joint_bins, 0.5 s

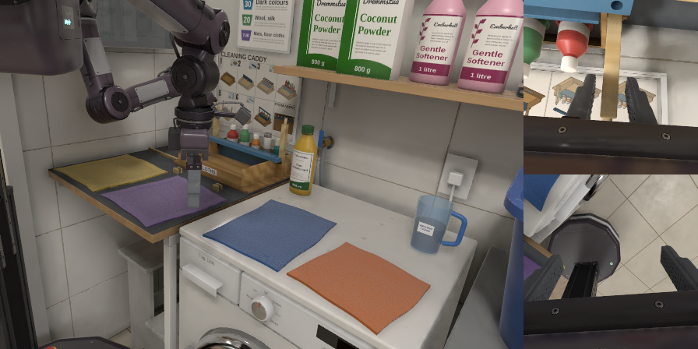R joints 95 56 -111 120 -74 -6 153, 384 -222 1044, 0 0 -100, 0 -100 0, 110. L joints 16 -11 52 102 10 -57 151, 481 571 1022, 55 45 -70, -64 77 0, 33. Torso joints 901. Base. Camera 367 -879 1321, 21 91 -35, 98 -19 8

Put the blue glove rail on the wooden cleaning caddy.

128 127 128 127 128 128 128 255 109 132 109 154 122 92 128 76 128 128 128 128
